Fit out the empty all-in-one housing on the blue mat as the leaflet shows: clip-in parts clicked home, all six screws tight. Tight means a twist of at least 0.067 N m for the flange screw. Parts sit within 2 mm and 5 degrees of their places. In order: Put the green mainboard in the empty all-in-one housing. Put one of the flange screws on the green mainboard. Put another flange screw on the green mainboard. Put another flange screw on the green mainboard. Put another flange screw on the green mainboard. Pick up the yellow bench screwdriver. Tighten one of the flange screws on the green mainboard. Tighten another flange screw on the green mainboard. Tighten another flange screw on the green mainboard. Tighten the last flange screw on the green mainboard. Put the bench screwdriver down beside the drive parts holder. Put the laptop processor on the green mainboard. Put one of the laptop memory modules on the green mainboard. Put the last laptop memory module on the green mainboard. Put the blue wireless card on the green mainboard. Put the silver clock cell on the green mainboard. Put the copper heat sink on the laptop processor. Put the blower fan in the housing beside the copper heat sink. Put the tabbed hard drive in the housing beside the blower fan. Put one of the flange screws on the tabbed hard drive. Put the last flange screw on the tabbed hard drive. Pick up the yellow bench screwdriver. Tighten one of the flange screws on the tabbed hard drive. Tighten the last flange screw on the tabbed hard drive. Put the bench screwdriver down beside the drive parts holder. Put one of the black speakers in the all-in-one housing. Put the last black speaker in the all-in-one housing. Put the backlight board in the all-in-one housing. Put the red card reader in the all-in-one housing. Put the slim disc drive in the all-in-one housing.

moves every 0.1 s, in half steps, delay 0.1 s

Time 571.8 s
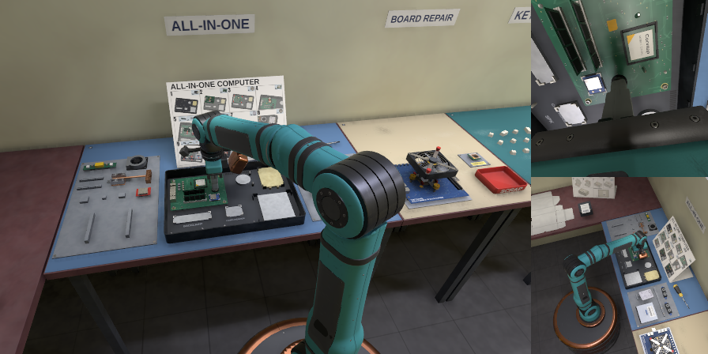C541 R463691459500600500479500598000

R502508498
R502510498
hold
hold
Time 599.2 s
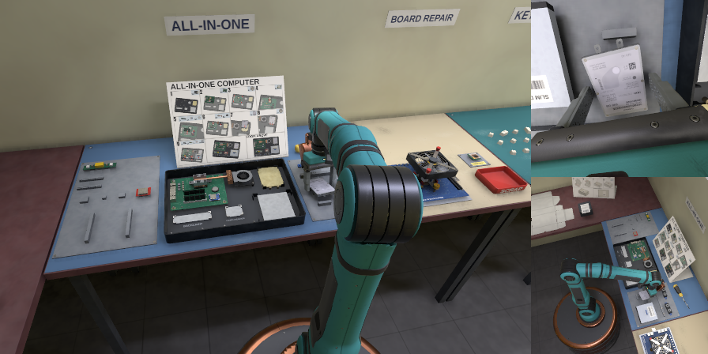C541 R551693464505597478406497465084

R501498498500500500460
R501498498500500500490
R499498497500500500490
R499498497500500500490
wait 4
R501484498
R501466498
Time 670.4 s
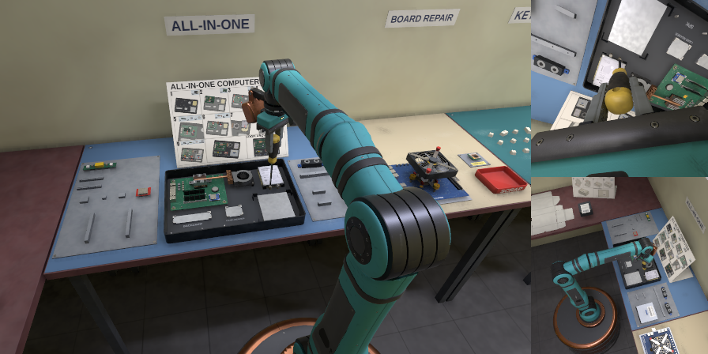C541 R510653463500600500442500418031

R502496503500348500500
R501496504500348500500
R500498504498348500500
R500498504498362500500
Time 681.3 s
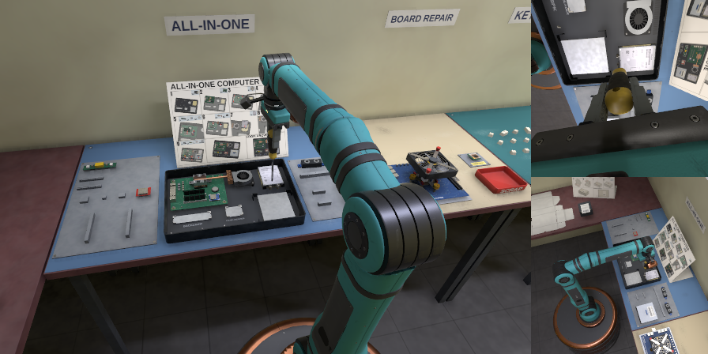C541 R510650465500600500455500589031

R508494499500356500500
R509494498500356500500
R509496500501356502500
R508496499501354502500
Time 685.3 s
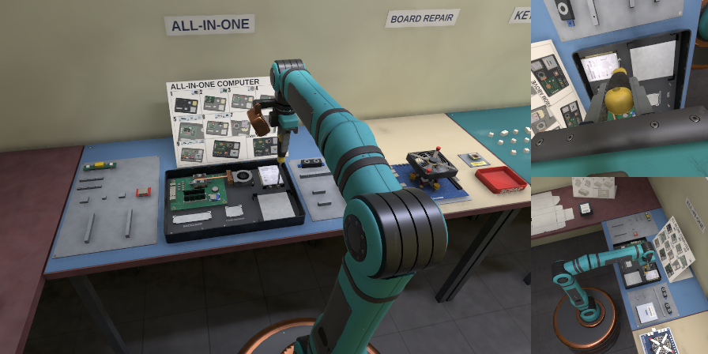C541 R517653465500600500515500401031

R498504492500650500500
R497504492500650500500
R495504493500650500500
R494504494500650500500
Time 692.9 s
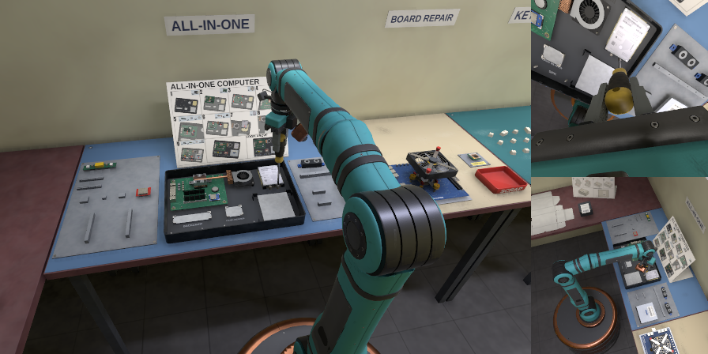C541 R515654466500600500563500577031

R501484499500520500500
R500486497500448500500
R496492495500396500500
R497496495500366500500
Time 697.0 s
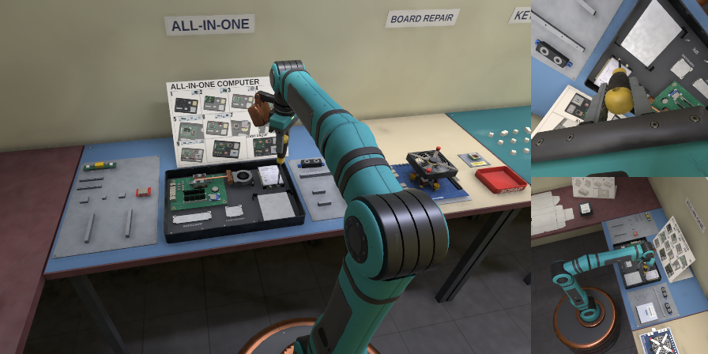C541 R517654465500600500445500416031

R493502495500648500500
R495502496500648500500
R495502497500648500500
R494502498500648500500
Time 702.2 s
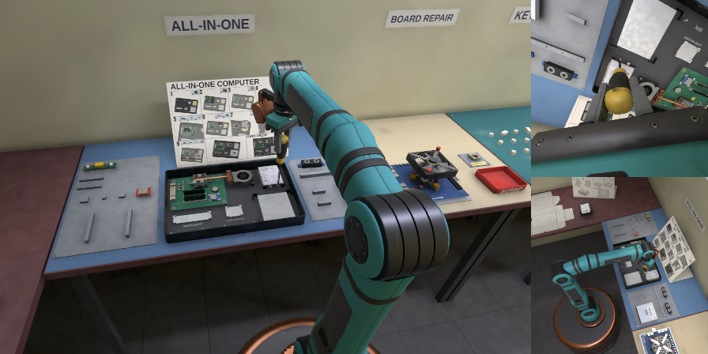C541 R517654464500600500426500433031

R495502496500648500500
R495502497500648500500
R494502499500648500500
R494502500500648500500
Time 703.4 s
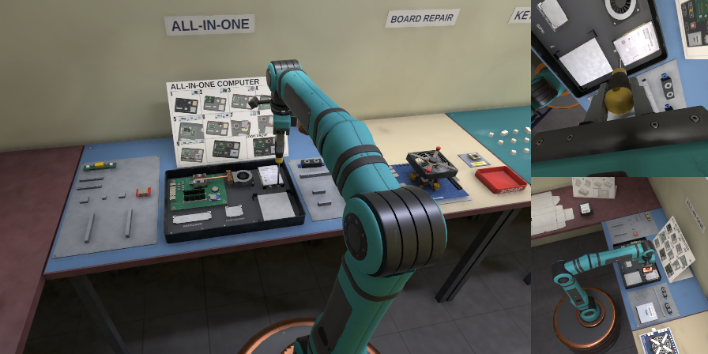C541 R515654466500600500512500599031

R505502503500654500500
R505502502500622500500
R503502500500578500500
hold
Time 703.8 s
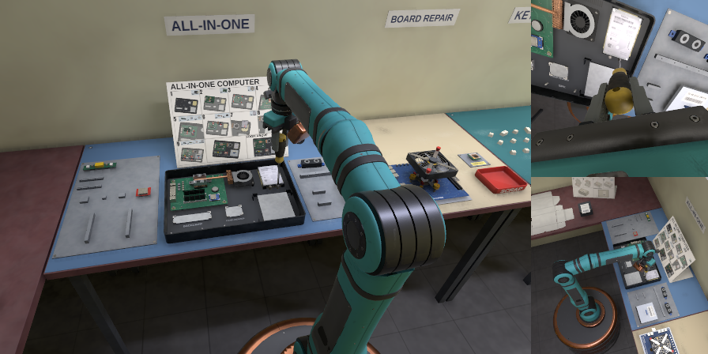C541 R515654466500600500577500564031

hold
hold
hold
R501494498500498500500
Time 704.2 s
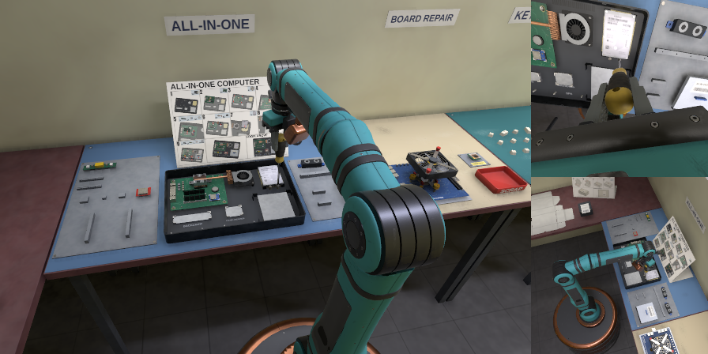C541 R515654466500600500583500556031

R501486498500486500500
R499486497500448500500
R498488496500406500500
R497494495500372500500
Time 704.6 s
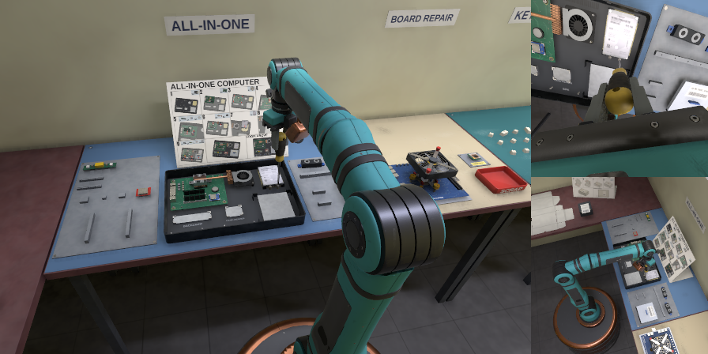C541 R515653466500600500574500567031

R496498493500356500500
R497498492500350500500
R499498492500348500500
R501498492500348502500
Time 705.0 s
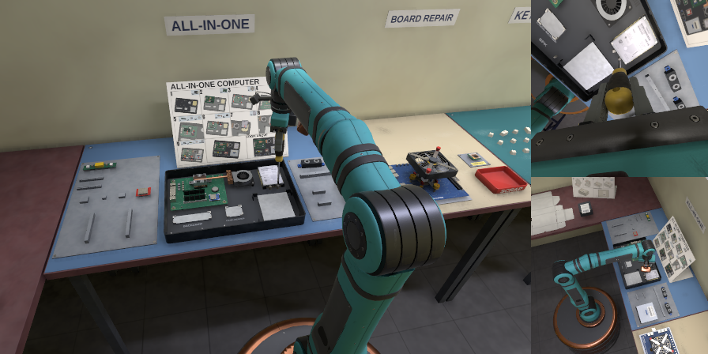C541 R515653466500600500507500600031

R502498492500348502500
R504496491502350500500
R504496491502348501500
R505496494502348501500
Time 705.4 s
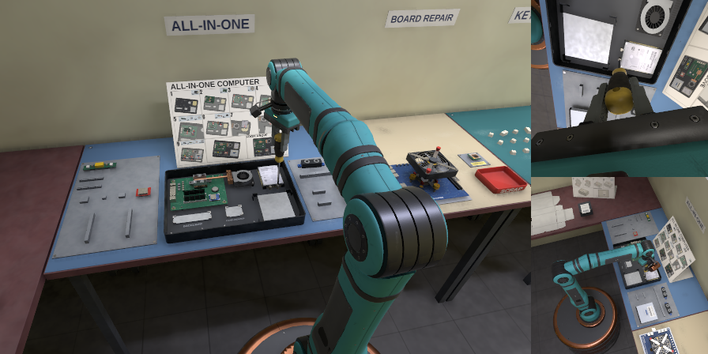C541 R515653465500600500432500573031

R506498495500348500500
R507498496500348500500
R507498496500348500500
R508496497500348500500
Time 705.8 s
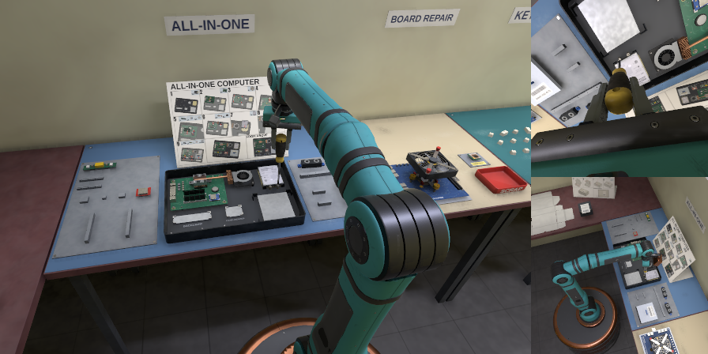C541 R516653464500600500400500499031

R506496501500348502500
R506498502499348502500
R505498503499348502500
R506498503500348500500
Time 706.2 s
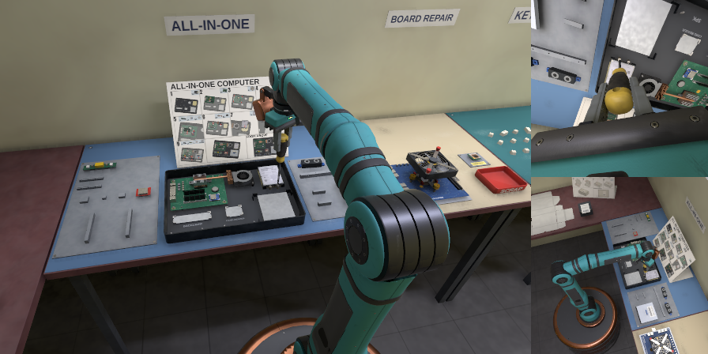C541 R516653464500600500433500426031

R505496504500348500500
R502496504500348500500
R501498504500348500500
R500498504500354500500
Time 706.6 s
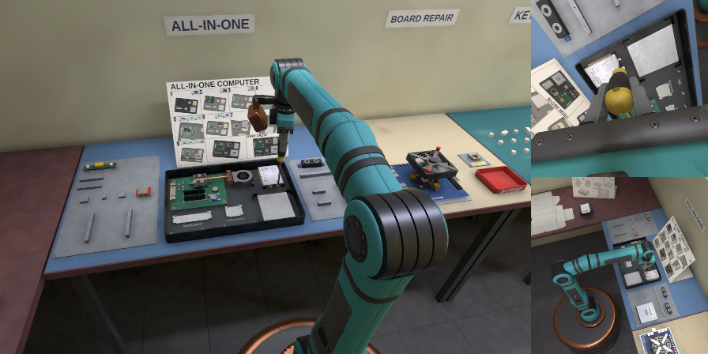C541 R517653465500600500510500400031

R499504504500390500500
R499510502500440500500
R499512497500512500500
R502506494500576500500
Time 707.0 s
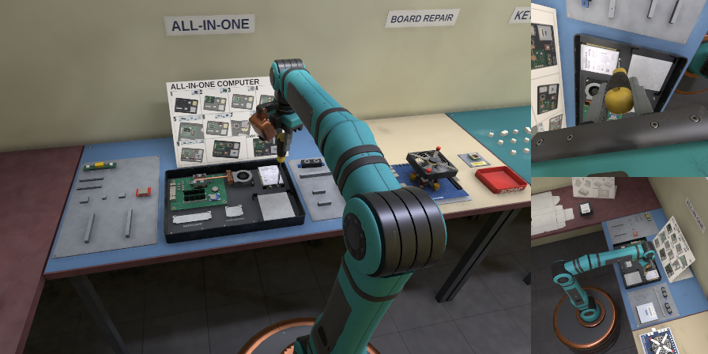C541 R517654466500600500560500420031

R501502491500620500500
R500502491500642500500
R499502491500650500500
R499502492500650500500
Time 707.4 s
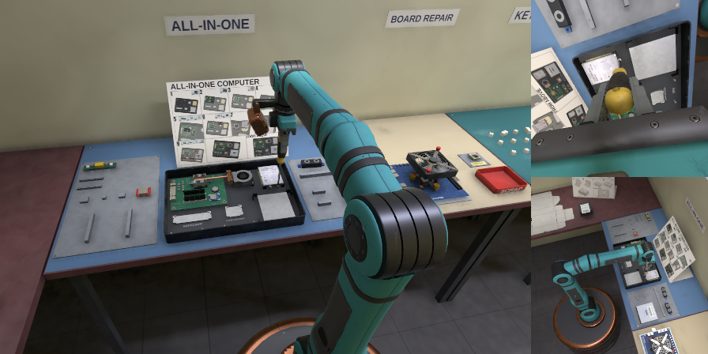C541 R517654465500600500505500400031

R498502492500650500500
R496502493500650500500
R495502494500648500500
R494502495500648500500
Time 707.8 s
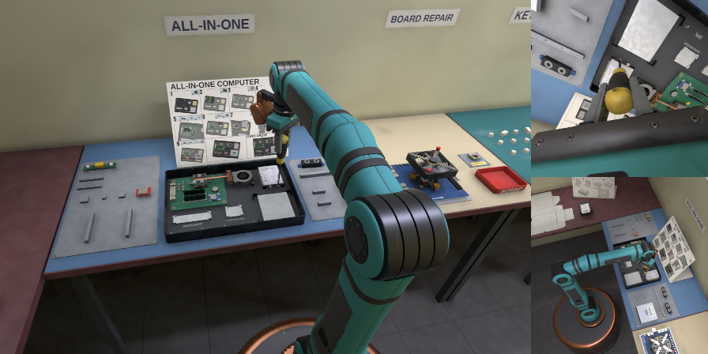C541 R517654464500600500431500427031

R495502496500648500500
R495502497500648500500
R494502498500648500500
R494502499500650500500
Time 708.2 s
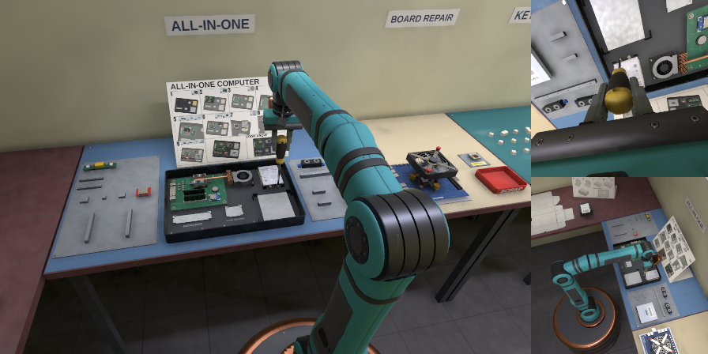C541 R516654464500600500400500498031

R494502500500652500500
R497502503500654500500
R497502504500656500500
R498502504500656500500
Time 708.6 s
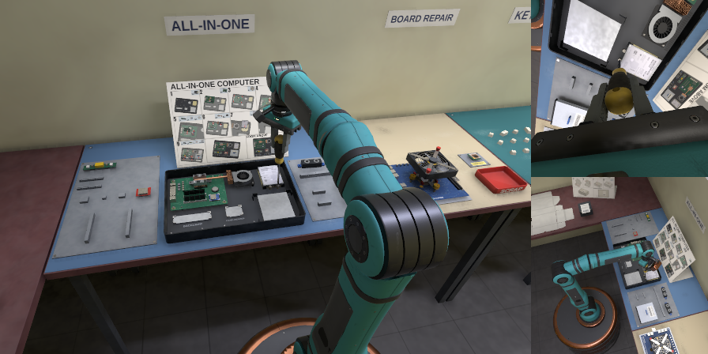C541 R515654465500600500430500571031

R499502504500656500500
R500502504500656500500
R501502504500656500500
R504502504500656500500
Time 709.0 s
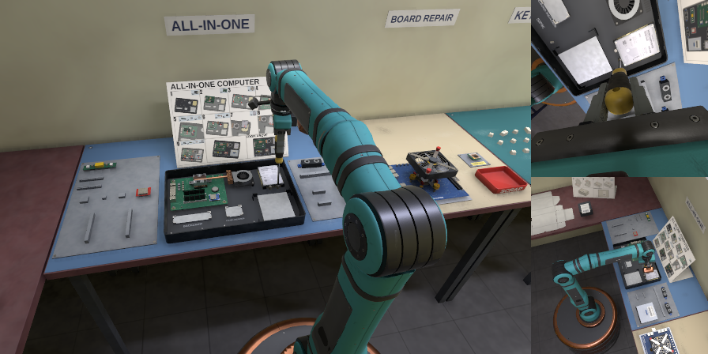C541 R515654466500600500506500600031

R505502503500654500500
R505498502500632500500
R503490501
R501484499500520500500
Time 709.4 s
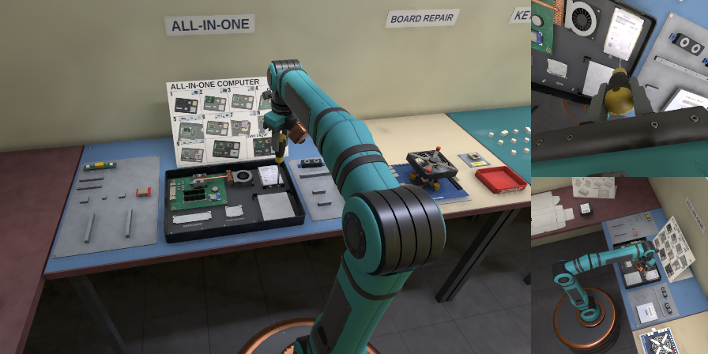C541 R515654466500600500575500567031

R500486497500450500500
R498490496500396500500
R497496495500366500500
R496498493500354500500
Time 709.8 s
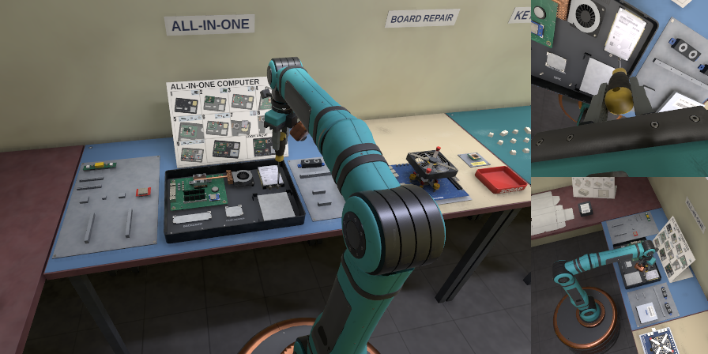C541 R515653466500600500556500583031

R498498492500350500500
R500498492500348500500
R501498492500348500500
R501498490502348502500
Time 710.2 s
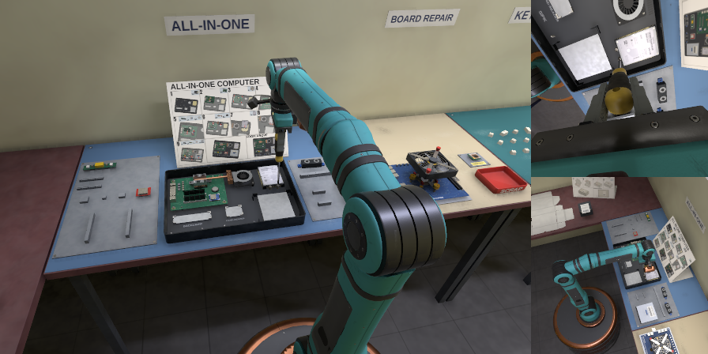C541 R515653465500600499478501598031

R503496491501348503500
R505496491502348501500
R505496494500348500500
R506498495500348500500
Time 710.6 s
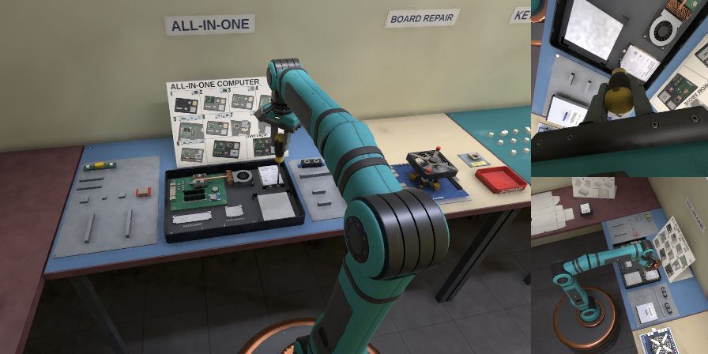C541 R515653464500600500413500550031

R507498497500348500500
R508498498500348502500
R508496500500348502500
R506498501500348502500
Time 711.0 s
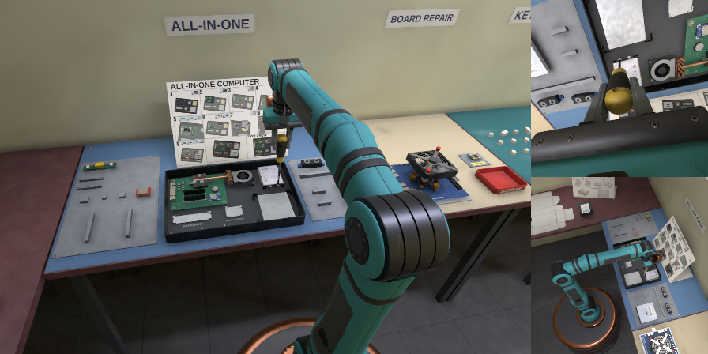C541 R516653464500600500405500470031

R506498502500348500500
R506498502500348500500
R506496503500348500500
R502496503500348500500
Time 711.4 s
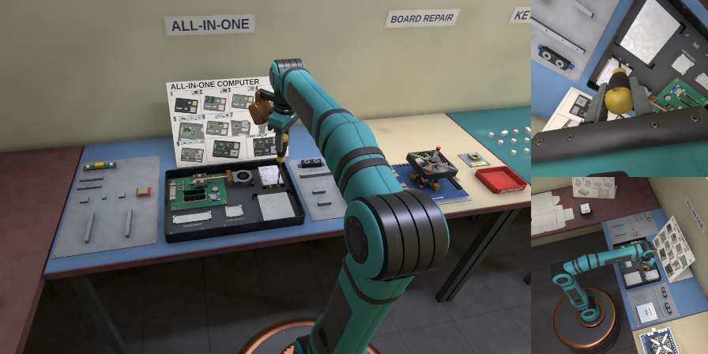C541 R517653465500600500457500410031

R501498504500348500500
R501498504500348500500
R500498504500366500500
R499496502500408500500
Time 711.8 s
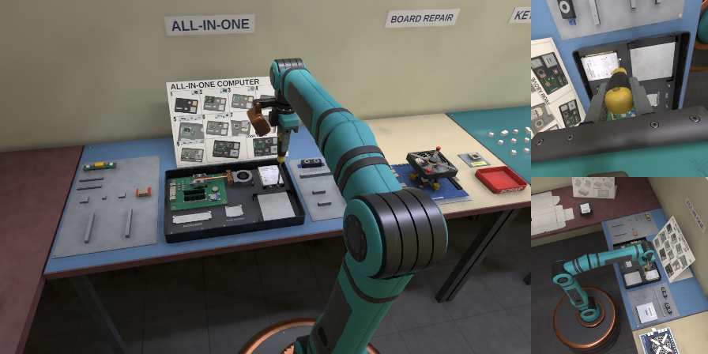C541 R517653465500600500538500407031

hold
hold
R501498498500494500500
hold
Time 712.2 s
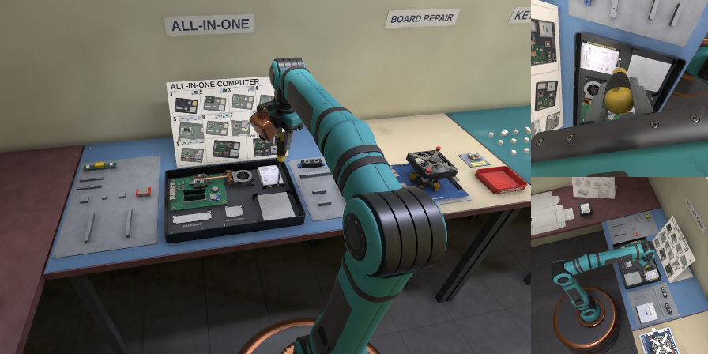C541 R517653466500600500563500423031

R501498498500498500500
hold
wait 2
R500504497
R500512497500508500500
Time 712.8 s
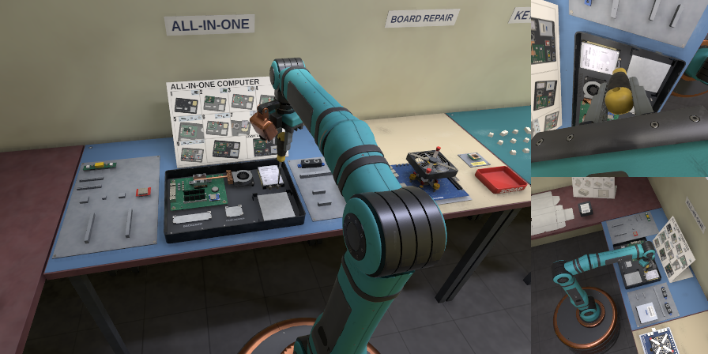C541 R517653466500600500564500423031

R501512496500546500500
R502508494500590500500
R503502492500626500500
R500502491500644500500
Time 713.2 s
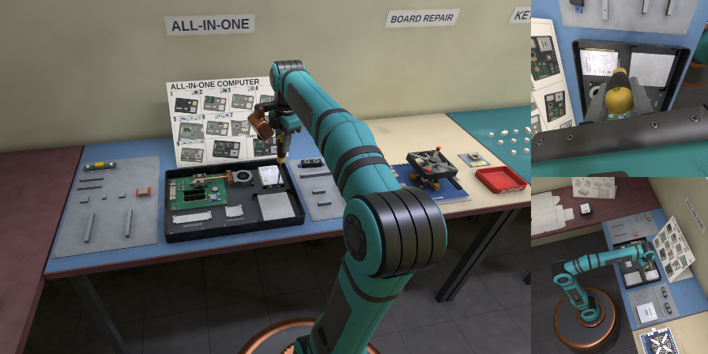C541 R517654466500600500541500409031

R499502491500650500500
R497502492500650500500
R497502492500650500500
R496502493500648500500
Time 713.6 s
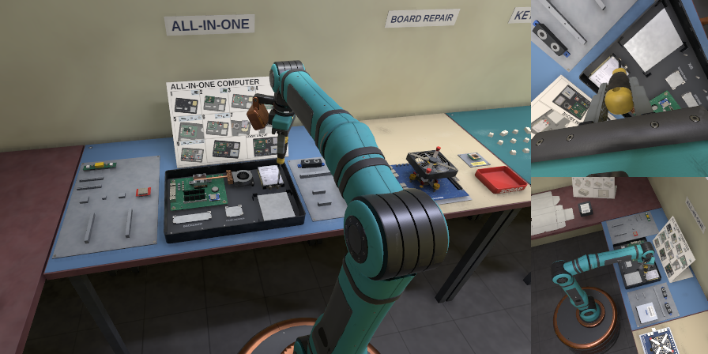C541 R517654465500600500463500407031

R495502494500648500500
R493502495500648500500
R494502498500648500500
R495502497500648500500
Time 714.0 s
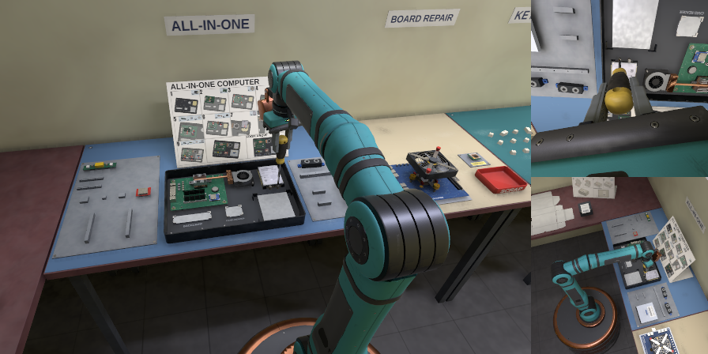C541 R516654464500600500408500462031

R494502498500648500500
R494502499500648500500
R496502500500650500500
R497502503500652500500
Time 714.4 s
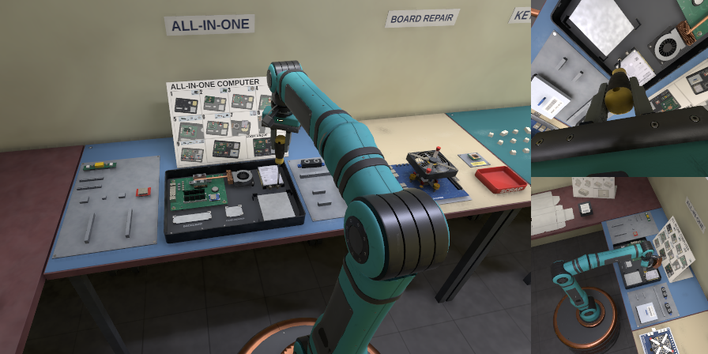C541 R515654464500600500408500539031

R497502504500654500500
R498502504500656500500
R499502504500656500500
R500502504500654500500
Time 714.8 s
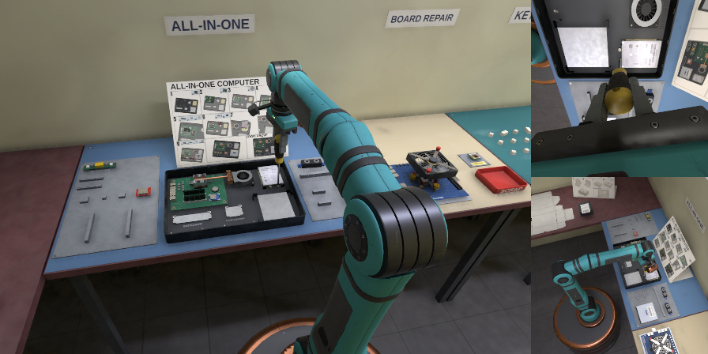C541 R515654465500600500467500594031

R501502504500654500500
R504502504500654500500
R505502503500654500500
R505498502500628500500
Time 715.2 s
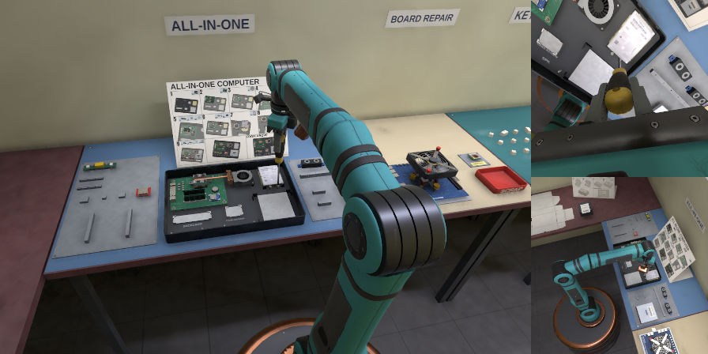C541 R515654466500600500548500588031

R503488501
R501484499500512500500
R500486497500442500500
R498492496500392500500
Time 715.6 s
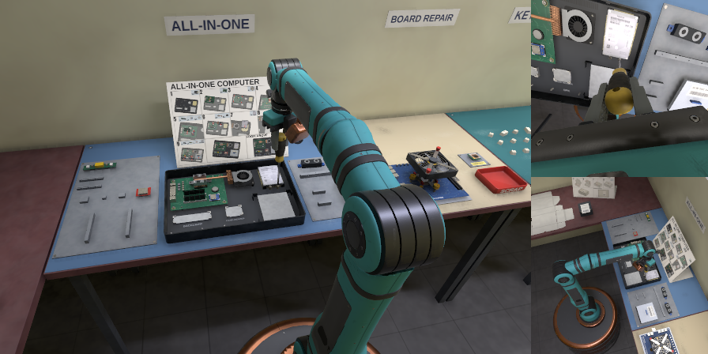C541 R515653466500600500577500563031

R497498494500364500500
R497498492500354500500
R498498492500350500500
R500498492500348500500
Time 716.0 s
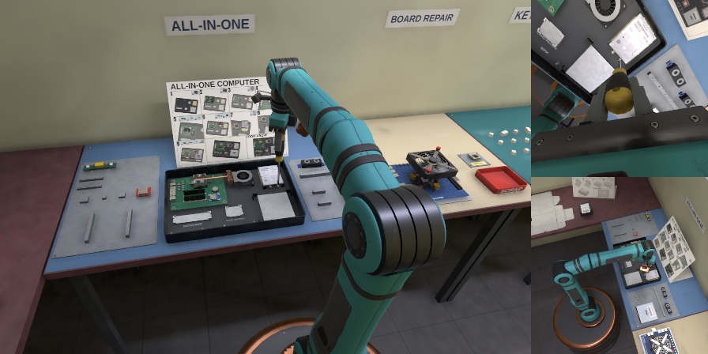C541 R515653466500600500517500598031

R501498492500348500500
R501498492500348502500
R503496491501348503500
R505496491502348501500
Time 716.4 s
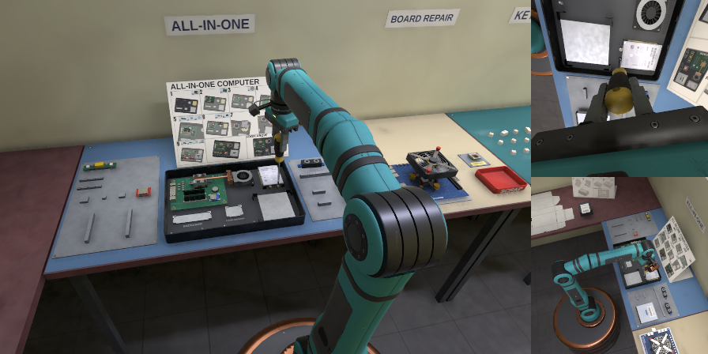C541 R515653465500600499439501579031

R507496493501348501500
R507496495500348500500
R507498497500348500500
R506498499500348500500
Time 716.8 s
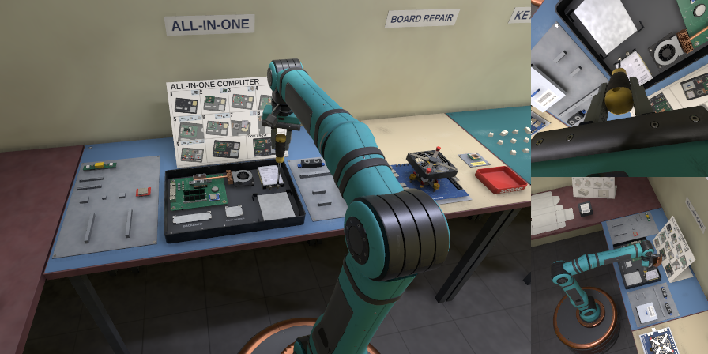C541 R515653464500600500400500509031

R508498498500348502500
R506498499500348502500
R506498501500348500500
R505498504500348500500
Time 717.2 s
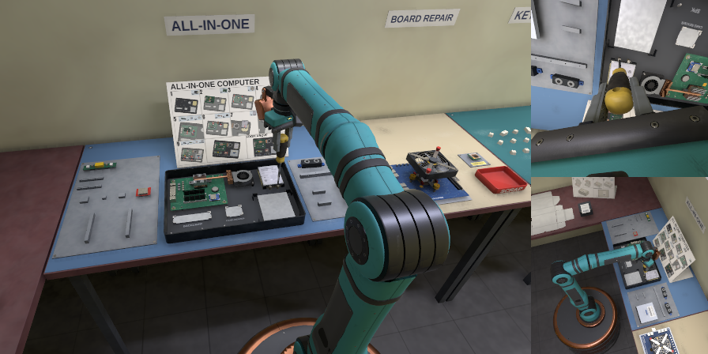C541 R516653464500600500426500433031

R504496504500348500500
R503496505500348500500
R501496504500348500500
R500498504500348500500
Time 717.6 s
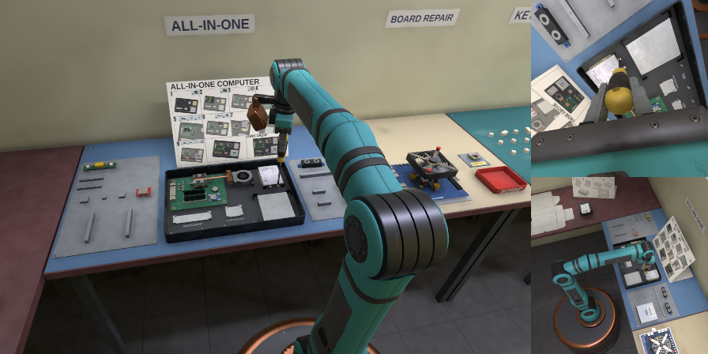C541 R517653465500600500499500400031

R500502504500370500500
R499508502500412500500
R500512500500476500500
R501508496500548500500
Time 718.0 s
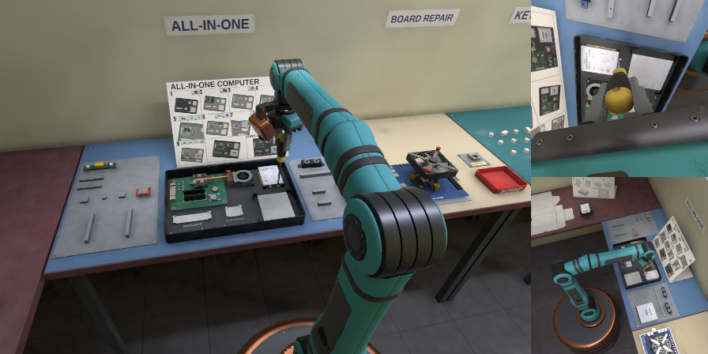C541 R517654466500600500560500420031

R502504494500602500500
R501502491500634500500
R502502492500646500500
R500502492500650500500
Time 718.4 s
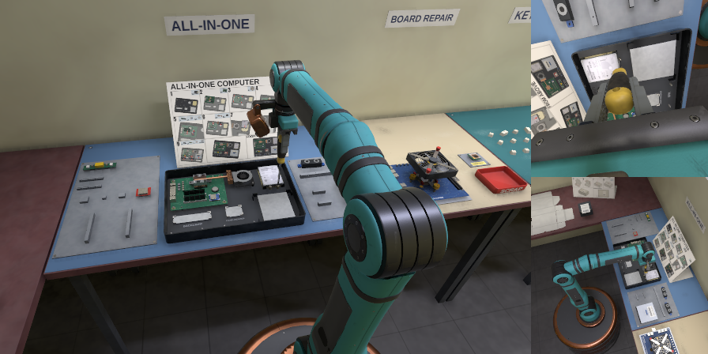C541 R517654465500600500515500401031

R498502492500650500500
R497502492500650500500
R495502493500648500500
R494502494500648500500
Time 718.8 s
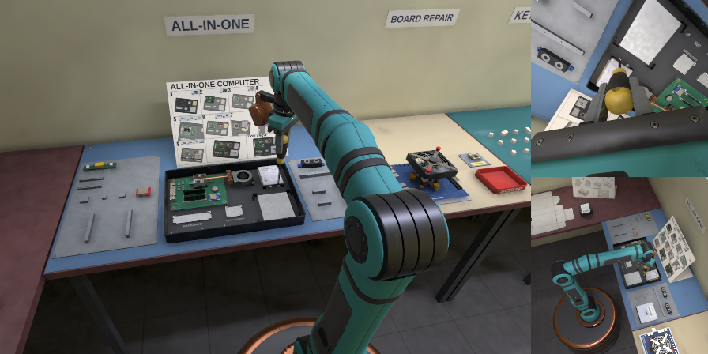C541 R517654464500600500439500421031

R493502496500648500500
R493502495500648500500
R495502498500648500500
R494502499500650500500
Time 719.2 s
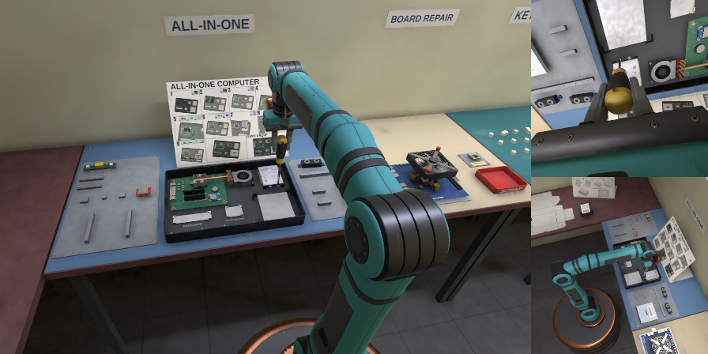C541 R516654464500600500401500488031

R494502502500652500500
R494502503500654500500
R497502503500654500500
R498502504500654500500
